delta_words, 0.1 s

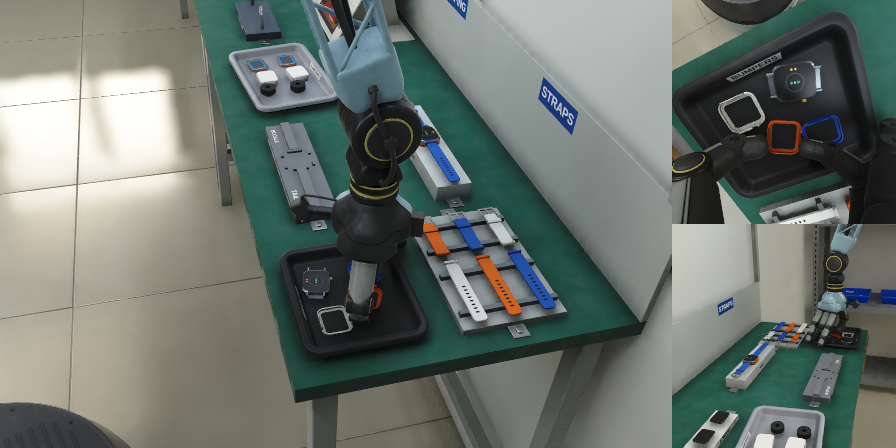R 59 697 681, 0 100 0, 21 0 98, 34, tips 0 -30 158, 30 119 162, 0 27 160, -30 115 165. Camera 712, 2 64 76, 100 -2 0

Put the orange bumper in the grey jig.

R up 9 ccw 1 close 4t500501500i500500499m500498499r500499501
